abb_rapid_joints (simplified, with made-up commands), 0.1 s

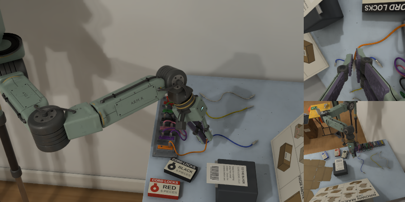R joints 68 96 -85 96 78 -72 -28, 840 -202 78, 47 -8 -88, -74 51 -44, 7. Torso joints 603. Base. Camera 573 -1135 1015, 8 76 -64, 100 -10 0
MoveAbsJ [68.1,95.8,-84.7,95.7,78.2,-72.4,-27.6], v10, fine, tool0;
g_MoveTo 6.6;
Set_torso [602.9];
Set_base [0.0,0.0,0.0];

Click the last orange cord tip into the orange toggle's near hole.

MoveAbsJ [77.0,94.8,-85.2,108.4,70.1,-63.3,-43.6], v600, fine, tool0;
g_MoveTo 0.0;
Set_torso [604.1];
